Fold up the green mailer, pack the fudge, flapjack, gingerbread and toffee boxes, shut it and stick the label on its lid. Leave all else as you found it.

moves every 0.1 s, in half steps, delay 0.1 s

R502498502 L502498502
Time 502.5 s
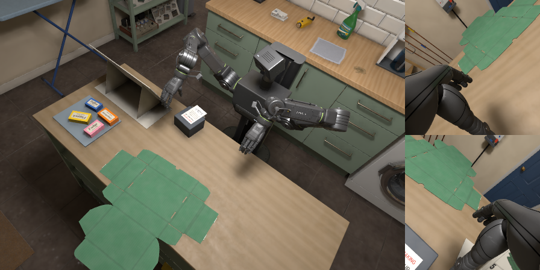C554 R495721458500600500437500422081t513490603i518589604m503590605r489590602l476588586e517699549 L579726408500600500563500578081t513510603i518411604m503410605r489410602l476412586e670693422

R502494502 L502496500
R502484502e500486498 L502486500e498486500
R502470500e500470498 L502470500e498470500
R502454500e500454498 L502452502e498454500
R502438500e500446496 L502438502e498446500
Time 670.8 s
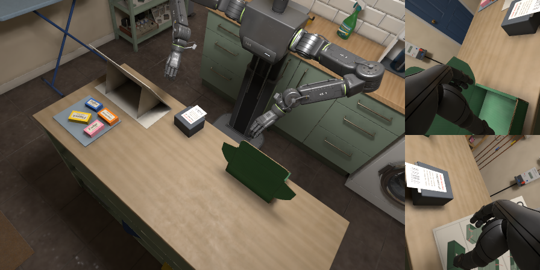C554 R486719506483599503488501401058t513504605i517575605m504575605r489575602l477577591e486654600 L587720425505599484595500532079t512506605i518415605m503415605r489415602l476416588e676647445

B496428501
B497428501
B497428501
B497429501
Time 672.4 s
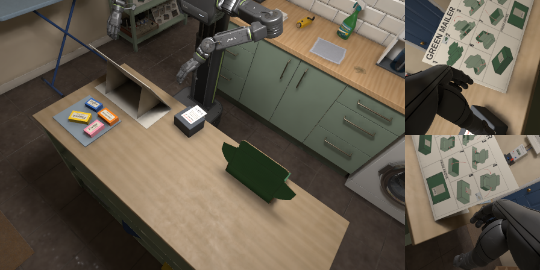C554 R404720578483599502489501401058t513504605i517575605m504575605r489575602l477577591e404654671 L506719498506599484594500533079t512506605i518415605m503415605r489415602l476416588e594647518

B498462501
B499466500
B499470500
B499475500
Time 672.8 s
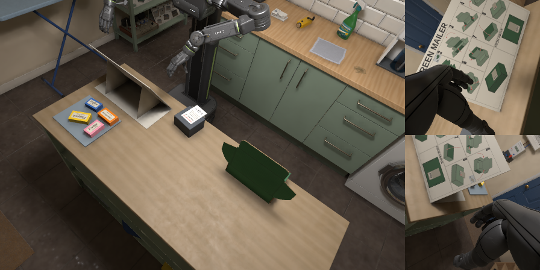C554 R392720588483599503489501401058t513504605i517575605m504575605r489575602l477577591e392654681 L494720507506599484594500533079t512506605i518415605m503415605r489415602l476416588e583647528

B499479501
B499484500
B499488500
B500493500
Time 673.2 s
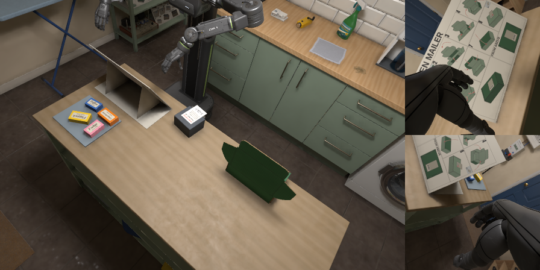C554 R387720592483599503489501401058t513504605i517575605m504575605r489575602l477577591e387654686 L489719512506599484594500533079t512506605i518415605m503415605r489415602l476416588e578647533

hold
hold
hold
hold
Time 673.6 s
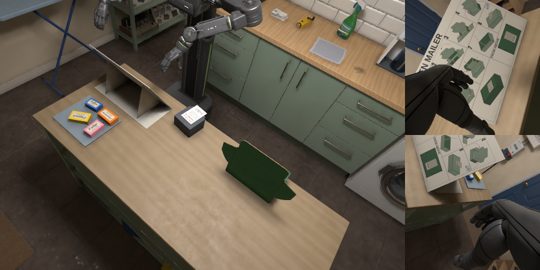C554 R386720592483599503489501401058t513504605i517575605m504575605r489575602l477577591e386654686 L489720512506599484594500533079t512506605i518415605m503415605r489415602l476416588e577647533

hold
hold
hold
hold
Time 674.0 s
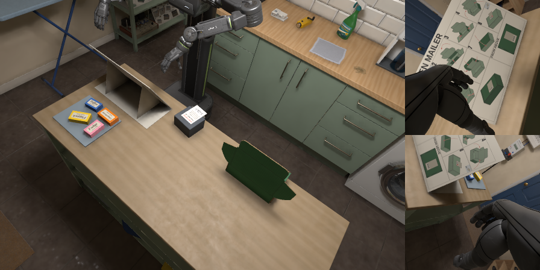C554 R386720592483599503489501401058t513504605i517575605m504575605r489575602l477577591e386654686 L488720512506599484594500533079t512506605i518415605m503415605r489415602l476416588e577647533

hold
B500499501
B500496503
B501492507
B502487510
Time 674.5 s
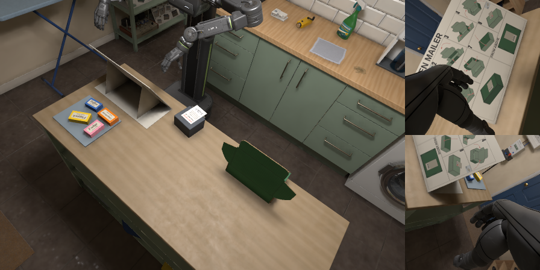C554 R386719592483599503490501401058t513504605i517575605m504575605r489575602l477577591e384654685 L489720513506599484594500534079t512506605i518415605m503415605r489415602l476416588e577647535

B502483513
B502480516
B502476519
B503472522
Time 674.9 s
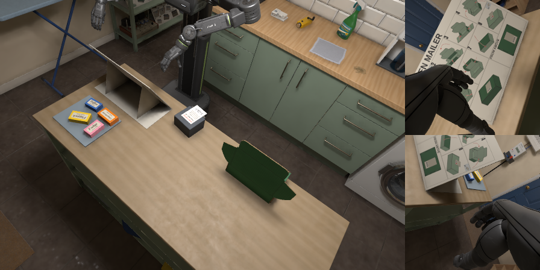C554 R381720591483599502494501400058t513504605i517575605m504575605r489575602l477577591e375654684 L488720516506599485592500538079t512506605i518415605m503415605r489415602l476416588e575647542

B504469525
B505465528
B505461531
B505458534
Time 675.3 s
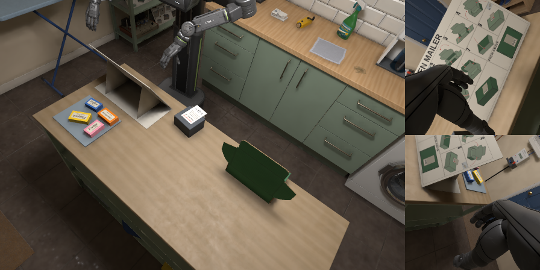C554 R373719587483599500503501400058t513504605i517575605m504575605r489575602l477577591e360654680 L486720522508599485589500546079t512506605i518415605m503415605r489415602l476416588e570647556

B506455536
B506452538
B507449541
B507447543
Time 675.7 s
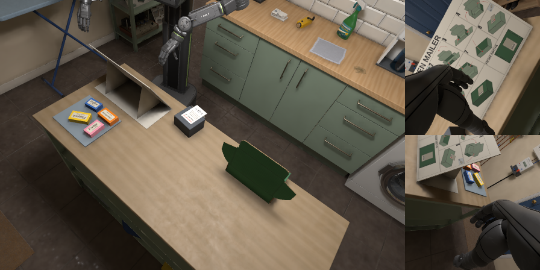C554 R363719583483599498514501401058t513504605i517575605m504575605r489575602l477577591e339654673 L482720531509599486583500556079t512506605i518415605m503415605r489415602l476416588e562647573

B508444545
B508441547
B509439549
B509437551
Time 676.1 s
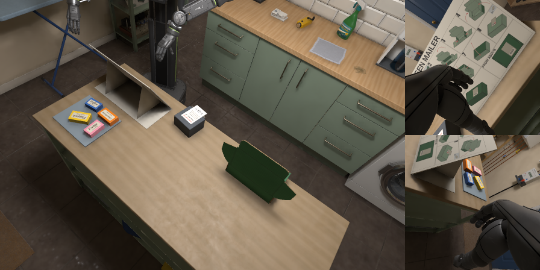C554 R351719574483599496528501404058t513504605i517575605m504575605r489575602l477577591e315654660 L476720540511599488574500567079t512506605i518415605m503415605r489415602l476416588e550647593

B509435552
B509434554
B510432555
B511431556
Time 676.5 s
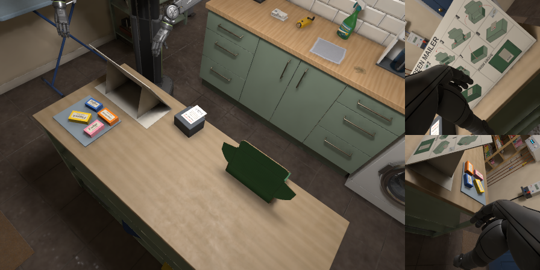C554 R339719564484599493543501410058t513504605i517575605m504575605r489575602l477577591e290654642 L468720549513599490563500578079t512506605i518415605m503415605r489415602l476416588e533647614

B511430556
B510429557
B510428558
B511428558
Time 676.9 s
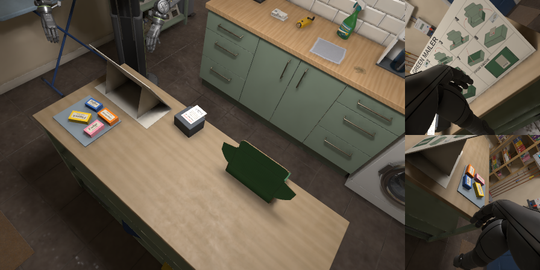C554 R329720550486599491558501418058t513504605i517575605m504575605r489575602l477577591e267654619 L458720558515599492549500587079t512506605i518415605m503415605r489415602l476416588e510647632

B511428558
B511428558
B511429557
B511429557
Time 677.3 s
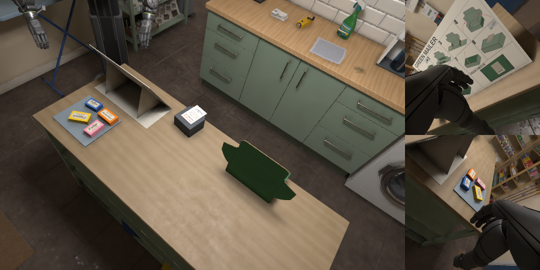C554 R320720534488599488571501430058t513504605i517575605m504575605r489575602l477577591e247654592 L447720564516599495533500594079t512506605i518415605m503415605r489415602l476416588e485647646

B510430557
B510430556
B510432555
B510433554
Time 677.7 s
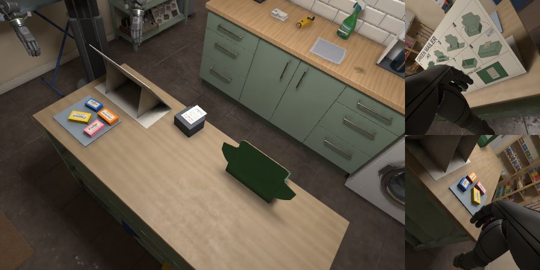C554 R315719518490599486582501442058t513504605i517575605m504575605r489575602l477577591e233654562 L434719569517599497516500599079t512506605i518415605m503415605r489415602l476416588e459647656

B509435552
B509436551
B509438550
B509441548
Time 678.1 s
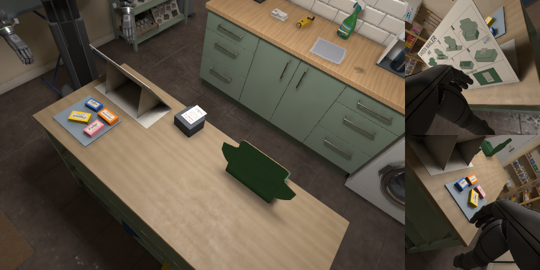C554 R313720502492599485590501456058t513504605i517575605m504575605r489575602l477577591e225654534 L423720571517599500501500600079t512506605i518415605m503415605r489415602l476416588e433647661

B508443546
B507445544
B507448541
B507451539
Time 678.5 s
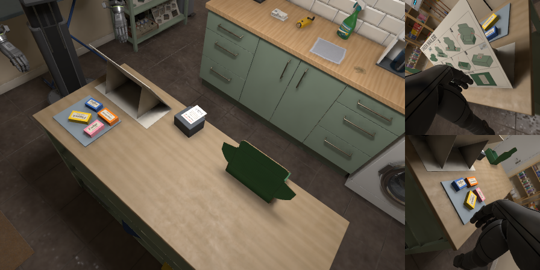C554 R313720489494599484595501468058t513504605i517575605m504575605r489575602l477577591e222654508 L413720571517599502488500599079t512506605i518415605m503415605r489415602l476416588e411647662

B506454537
B505458535
B505461532
B504464529
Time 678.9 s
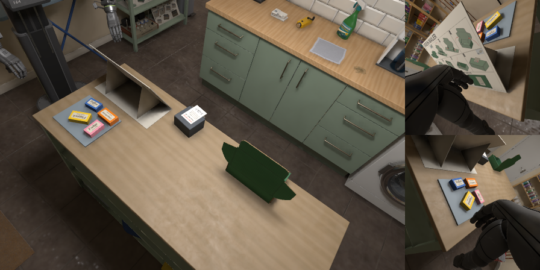C554 R314720478496599484598501478058t513504605i517575605m504575605r489575602l477577591e221654488 L405720571516599504477500597079t512506605i518415605m503415605r489415602l476416588e394647661

B504467526
B504471523
B503475520
B502478517
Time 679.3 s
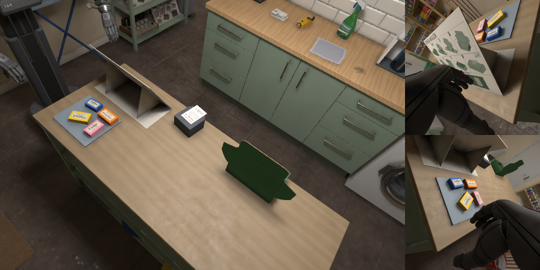C554 R315720471497599483599501485058t513504605i517575605m504575605r489575602l477577591e222654474 L399719570516599505470500596079t512506605i518415605m503415605r489415602l476416588e382647660

B502482514
B501486511
B501491508
B501495505
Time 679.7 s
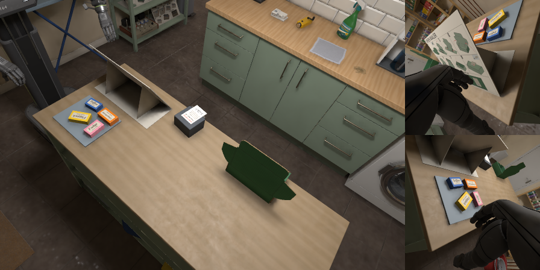C554 R316720467497599483599501489058t513504605i517575605m504575605r489575602l477577591e223654468 L397719569516599506467500594079t512506605i518415605m503415605r489415602l476416588e376647658

B500497502
B500497502
B500494505
B501490508
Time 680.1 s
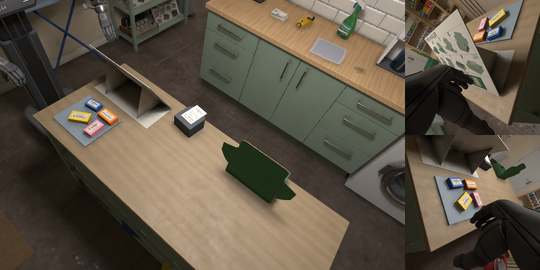C554 R317719467497599483599501490058t513504605i517575605m504575605r489575602l477577591e223654466 L396720570516599506466500594079t512506605i518415605m503415605r489415602l476416588e374647658

B501486512
B501482515
B502477518
B502473521
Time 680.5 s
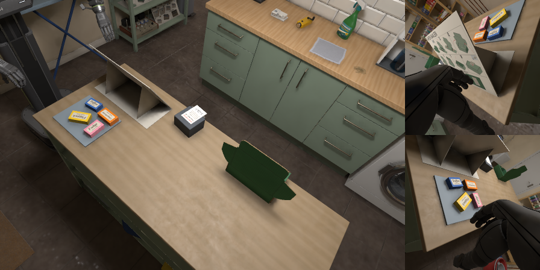C554 R318719463498599483600501494058t513504605i517575605m504575605r489575602l477577591e225654458 L393720569515599506462500593079t512506605i518415605m503415605r489415602l476416588e367647656

B502470524
B503467527
B504463530
B504460533
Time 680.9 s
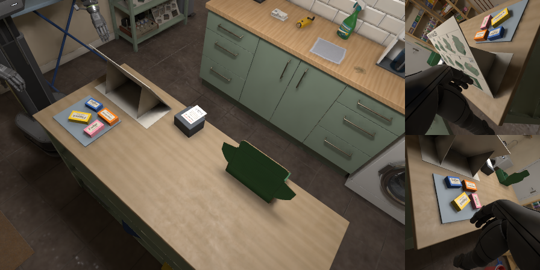C554 R320719456500599483600501502058t513504605i517575605m504575605r489575602l477577591e228654443 L387720568515599508455500589079t512506605i518415605m503415605r489415602l476416588e354647652

B504457536
B504453538
B504450541
B505447543
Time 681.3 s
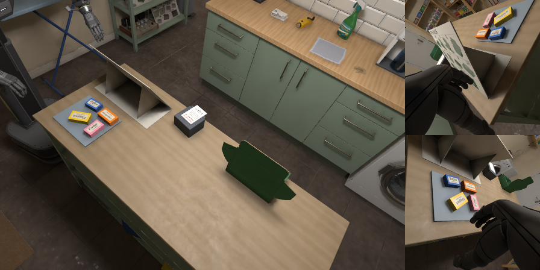C554 R325719446501599483599501513058t513504605i517575605m504575605r489575602l477577591e235654423 L378720565514599509445500584079t512506605i518415605m503415605r489415602l476416588e336647646

B506445545
B506442547
B506440549
B507438551
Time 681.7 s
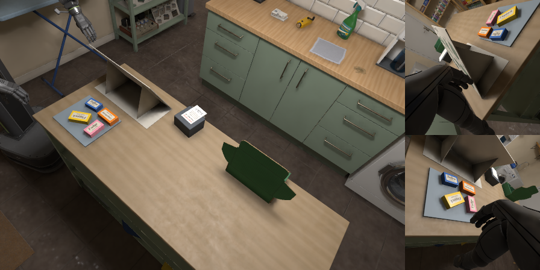C554 R332720435504599483596501527058t513504605i517575605m504575605r489575602l477577591e246654400 L368720560512599511434500575079t512506605i518415605m503415605r489415602l476416588e315647634

B507436553
B507434554
B507433555
B508431556
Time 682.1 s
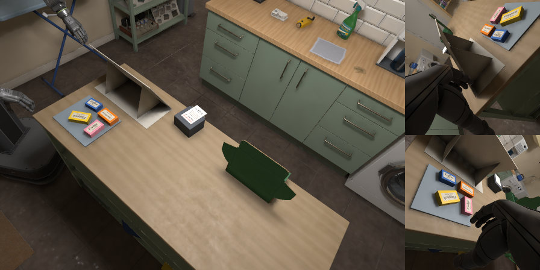C554 R342719424507599484591501542058t513504605i517575605m504575605r489575602l477577591e263654375 L358720553511599513423500563079t512506605i518415605m503415605r489415602l476416588e294647618

B508430557
B508429558
B508429559
B508428559
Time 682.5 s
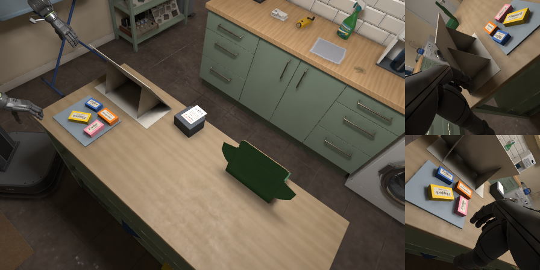C554 R355720414509599486582501557058t513504605i517575605m504575605r489575602l477577591e285654352 L348720543508599515413500549079t512506605i518415605m503415605r489415602l476416588e274647596

B508428559
B508428559
B508429559
B507428558
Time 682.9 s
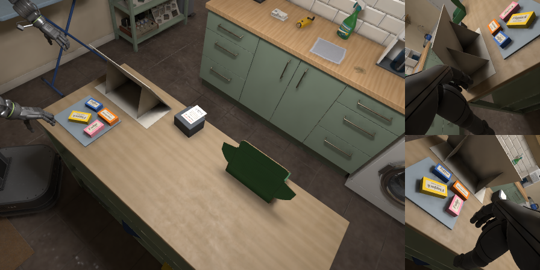C554 R371719408511598487570501571058t513504605i517575605m504575605r489575602l477577591e312654333 L341720534505599516406500533079t512506605i518415605m503415605r489415602l476416588e257647571

B505427557
B505428559
B506429559
B507431556
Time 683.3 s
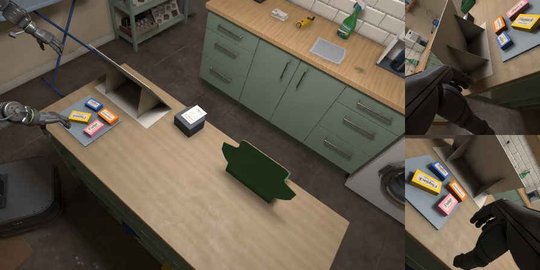C554 R383719400514598490557500582058t513504605i517575605m504575605r489575602l477577591e335657313 L332718520504598517401501516079t512506605i518415605m503415605r489415602l476416588e243647544

B508435553
B510438552
L504510498 B510440551
B509441548
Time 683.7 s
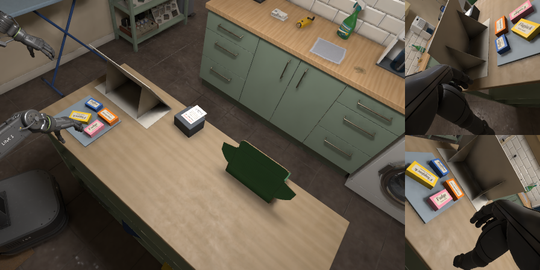C554 R400720399515599492544501590058t513504605i517575605m504575605r489575602l477577591e365656305 L331719509500599517400500500079t512506605i518415605m503415605r489415602l476416588e239647518

B507442547
B505444546
B504448543
L466502503 B504451540
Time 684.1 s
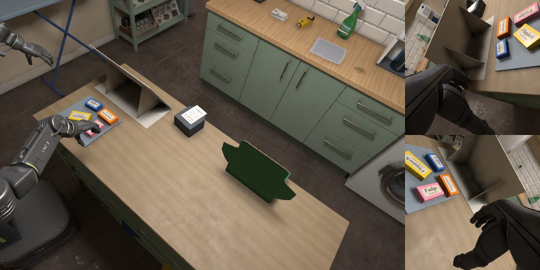C554 R414719398516599495531500595058t513504605i517575605m504575605r489575602l477577591e391657300 L331719496499599517401501487079t512506605i518415605m503415605r489415602l476416588e229651493

R490502497 L481506507 B504454537
L495510518 B504457535
R504510522 B504459533
L489514535 B504463530
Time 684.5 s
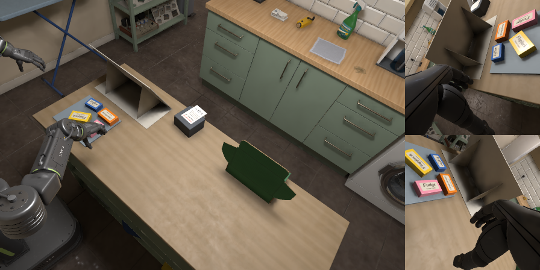C554 R424719396516599497521500598058t513504605i517575605m504575605r489575602l477577591e413654305 L330719486496598517403500477079t512506605i518415605m503415605r489415602l476416588e232651474

R486502521 L484506523 B504467527
B502472525
R487498491 L486490495 B501475521
B500479516
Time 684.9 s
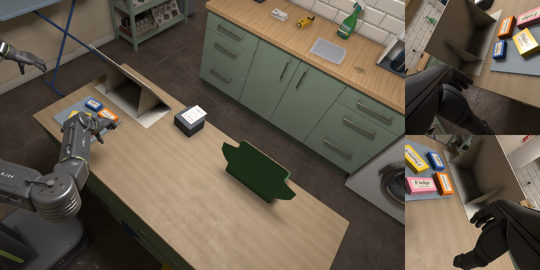C554 R430719402517598497513501599058t513504605i517575605m504575605r489575602l477577591e427654306 L329720484495599515405500469079t512506605i518415605m503415605r489415602l476416588e232651461

B500482513
L490500505 B501486511
B501489509
B501493506
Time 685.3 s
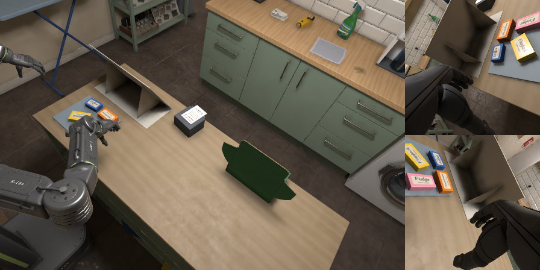C554 R434719401517599498510500600058t513504605i517575605m504575605r489575602l477577591e434654307 L330719479494599516406500466079t512506605i518415605m503415605r489415602l476416588e234651454

hold
hold
R490502495
hold
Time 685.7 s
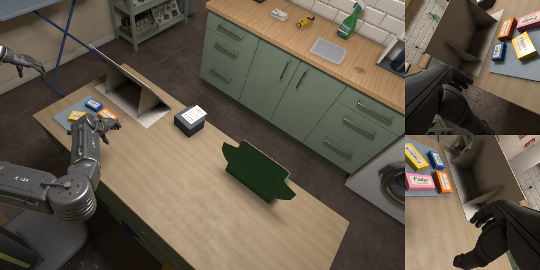C554 R434719402517599498509500600058t513504605i517575605m504575605r489575602l477577591e435654307 L330719480494599516406500465079t512506605i518415605m503415605r489415602l476416588e234651454

hold
hold
hold
hold
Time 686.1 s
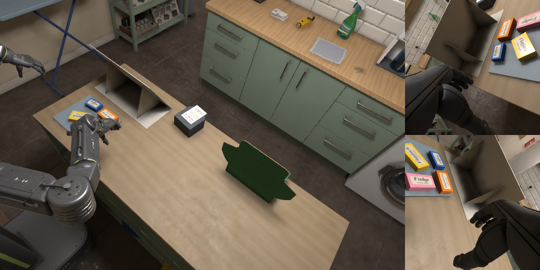C554 R434719401517599498509500600058t513504605i517575605m504575605r489575602l477577591e435654307 L330719480494599516406500465079t512506605i518415605m503415605r489415602l476416588e234651454

hold
hold
R494502498500500500500 L492502499500500500500
R494512500e502514506 L492510499e554482526
R494530500e501530508 L492528499e554498526
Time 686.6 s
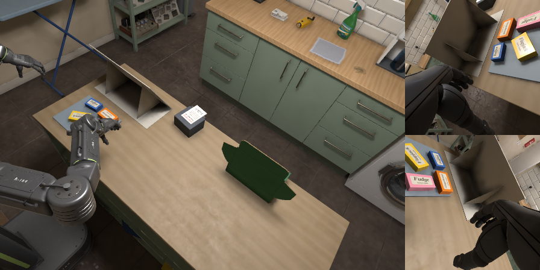C554 R434719401517599498509500600058t513504605i517575605m504575605r489575602l477577591e435654307 L330720479495599516406500466079t512506605i518415605m503415605r489415602l476416588e235651454

R492550499e503550508 L490546501e552518526
R492564499e503558510 L490562503e554528528
R492570499e503562512 L490568503e554532528
R492568499e503562510 L490566503e554534528
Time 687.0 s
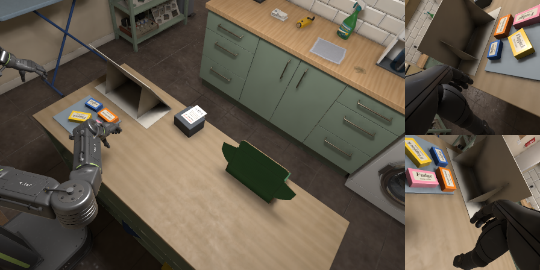C554 R434728401517599498510500600058t513504605i517575605m504575605r489575602l477577591e435662307 L331729479495599515406500466079t512506605i518415605m503415605r489415602l476416588e235659454

R494560500e503558510 L490558501e552530526
R494552500e501554508 L490548501e550526524
R492540499e502548506 L490536501e546518522
hold
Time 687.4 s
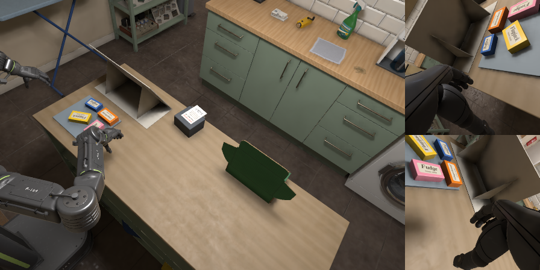C554 R434737401517599498510500600058t513504605i517575605m504575605r489575602l477577591e435671307 L331737479494599515406500466079t512506605i518415605m503415605r489415602l476416588e235667454

R492510499
hold
hold
L534504503498486498500t500502500i500498500m500498500r500498500l500498499e592480548
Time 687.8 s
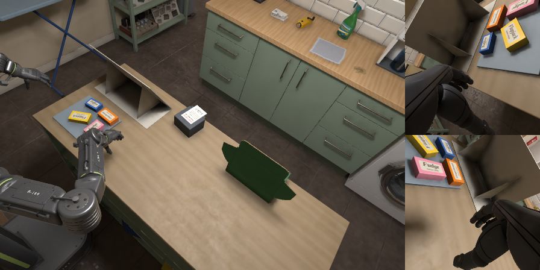C554 R434738401517599498510500600058t513504605i517575605m504575605r489575602l477577591e435673307 L331738479495599515406500466079t512506605i518415605m503415605r489415602l476416588e235669454

L578508502494470496500t500503499i500497500m500497500r500497500e635488567
L614510499493458493500l500498499e668502578
L631512495491454491500e687508571
L635512493491452489500e694510558
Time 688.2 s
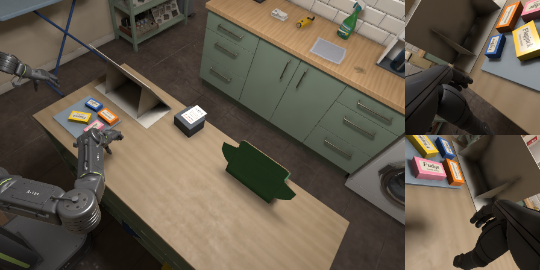C554 R434738401517599498510500600058t513504605i517575605m504575605r489575602l477577591e435673307 L345739479494599511414500449081t512509604i518414605m503412605r489412602l476414587e251669462

L633512493493452489500e703504541
L633512493493452489500
L631512495493452489500
L629514494493454491500
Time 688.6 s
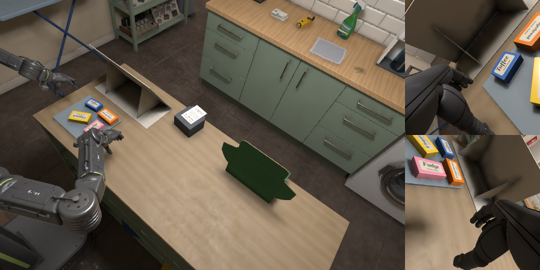C554 R434738401517598498510500600058t513504605i517575605m504575605r489575602l477577591e435673307 L367741479496600505431501428081t512509604i518414605m503412605r489412602l476413587e276670467

L623520494493458491500
L611532493495464494500
L595540494497472494500e657544465
L563534495
